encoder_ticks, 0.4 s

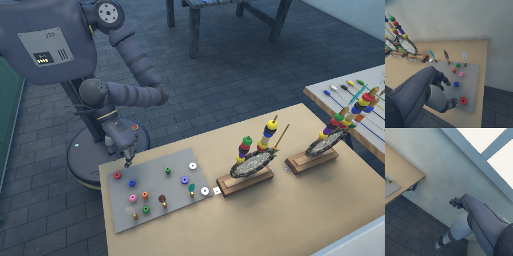R joints 99 51 -67 108 -107 95 -127, 540 -220 1034, 0 0 -100, 100 0 0, 96, tips 15 -12 123, 21 106 124, 4 106 125, -13 107 122, -28 104 102. L joints 35 19 -39 121 5 -111 84, 528 111 809, 21 -27 -94, -78 -62 1, 21, tips 15 -22 124, 16 -72 125, 6 -43 74, -10 -40 66, -22 -39 59. Torso joints 549. Base. Camera 907 179 1362, -57 27 -77, 41 91 2
3171,2629,1281,3280,835,3131,603,96,15,-12,123,21,106,124,4,106,125,-13,107,122,-28,104,102,2448,2261,1609,3422,2102,789,3001,21,15,-22,124,16,-72,125,6,-43,74,-10,-40,66,-22,-39,59,549,0,0,2048

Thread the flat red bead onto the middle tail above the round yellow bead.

3171,2629,1281,3280,836,3131,602,96,15,-12,123,21,106,124,4,106,125,-13,107,122,-28,104,102,2420,2244,1568,3409,2061,821,3020,21,15,-21,124,16,-72,125,6,-44,74,-10,-40,66,-21,-39,59,549,0,0,2048
